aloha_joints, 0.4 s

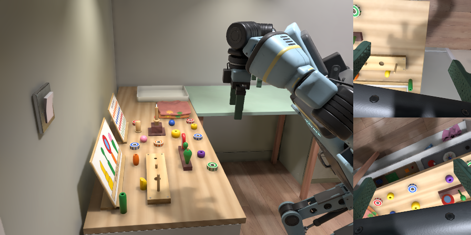R joints 162 45 -77 109 -50 115 -104, 378 -210 329, 0 0 -100, 0 100 0, 110. L joints 167 33 -96 73 -61 115 -135, 525 231 360, 0 0 -100, 0 100 0, 110. Torso joints 256. Base. Camera 648 1017 647, 6 -92 -39, -100 -7 2
[2.913, 0.570, -1.668, 1.274, -1.057, 2.010, -2.348, 1.00, 2.833, 0.784, -1.340, 1.898, -0.867, 2.010, -1.808, 1.00, 0.256, 0.000, 0.000, 0.000]

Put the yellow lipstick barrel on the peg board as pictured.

[2.906, 0.565, -1.671, 1.259, -1.063, 2.009, -2.361, 1.00, 2.827, 0.778, -1.344, 1.888, -0.875, 2.010, -1.816, 1.00, 0.256, 0.010, 0.001, 0.008]
